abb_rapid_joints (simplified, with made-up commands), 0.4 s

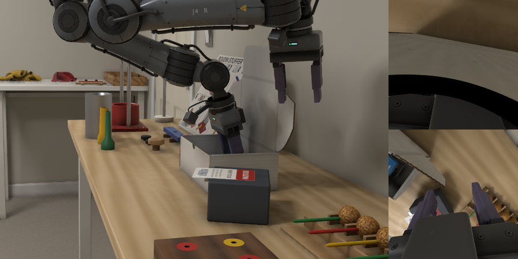R joints 19 -11 25 89 -67 -99 -8, 530 -232 1079, 20 9 -98, 78 -61 10, 58. L joints 12 -9 -32 62 21 -60 13, 494 13 901, 29 0 -96, 0 -100 0, 53. Torso joints 771. Base. Camera 29 -1175 1186, 29 94 -17, 96 -29 3
T_ROB_R: MoveAbsJ [19.3,-11.3,25.1,88.8,-67.5,-99.4,-8.3], v10, fine, tool0;
T_ROB_R: g_MoveTo 58.4;
T_ROB_L: MoveAbsJ [12.0,-9.1,-31.9,61.6,20.9,-60.5,13.2], v10, fine, tool0;
T_ROB_L: g_MoveTo 52.6;
Set_torso [770.8];
Set_base [0.0,0.0,0.0];

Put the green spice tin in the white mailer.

T_ROB_R: MoveAbsJ [19.3,-11.2,25.0,88.7,-67.4,-99.2,-8.2], v10, fine, tool0;
T_ROB_L: MoveAbsJ [13.5,-8.7,-32.4,56.9,16.9,-57.4,17.8], v50, fine, tool0;
T_ROB_L: g_MoveTo 64.6;
Set_base [0.0,-0.2,0.0];
